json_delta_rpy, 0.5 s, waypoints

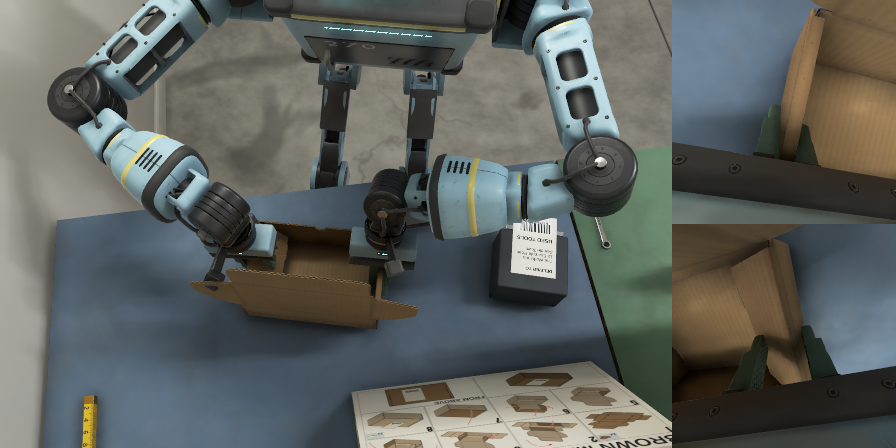R 492 -172 63, 0 14 -99, 0 -99 -14, 38. L 502 45 24, 44 0 -90, 1 -100 1, 9. Base. Camera 836 39 1098, -38 -7 -92, -13 99 -3

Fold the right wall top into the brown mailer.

{"right": {"position": {"x": 6.7, "y": -9.8, "z": -17.9}, "rotation": {"roll": -9.0, "pitch": -13.8, "yaw": 0.4}, "grip": 0.14}, "left": {"position": {"x": 0.6, "y": -0.5, "z": -8.5}, "rotation": {"roll": 0.1, "pitch": -2.0, "yaw": 0.0}, "grip": 0.00}, "base": {"forward": -0.5, "left": -0.3, "turn_left": 0.0}}
